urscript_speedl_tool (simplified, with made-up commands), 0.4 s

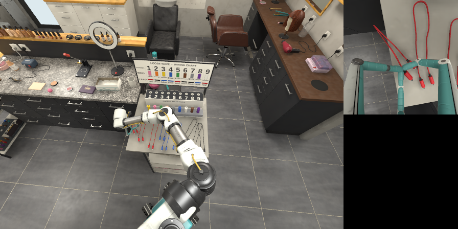R -330 1149 567, 9 99 10, 73 1 -69, 0, tips 0 0 166, 8 5 166, -7 4 166. Base. Head -42 57. Camera 2044, 0 85 53, 100 0 0

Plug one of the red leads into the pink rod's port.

speedl(in_tool([0.136, 0.008, -0.114, 0.53, 0.38, 0.25]), a=5)
rq_move(255)
set_thumb([0.000, 0.000, 0.000])
set_index([0.000, 0.000, 0.000])
set_middle([0.000, 0.000, 0.000])
set_base([0.000, 0.000, 0.000])
set_head([0.00, 0.00])
